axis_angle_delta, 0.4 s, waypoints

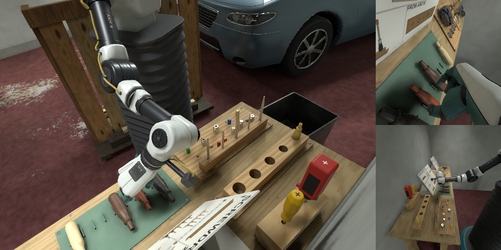R 350 -563 55, -32 13 -94, -38 -92 0, 28, tips 15 17 125, 15 76 126, 6 44 74, -10 40 66, -21 39 60. Base. Camera 669 -753 598, -41 61 -68, 87 48 -9

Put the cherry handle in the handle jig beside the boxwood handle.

position: -0.3 0.1 -0.8; rotation: -0.68 0.16 0.72 0.1; gripper: 2.2; thumb: 0.0 0.6 0.0; index: 0.0 -0.5 0.0; middle: 0.0 0.0 0.0; ring: 0.0 0.0 0.0; little: 0.0 0.0 0.0
base: 0.0 0.0 0.0
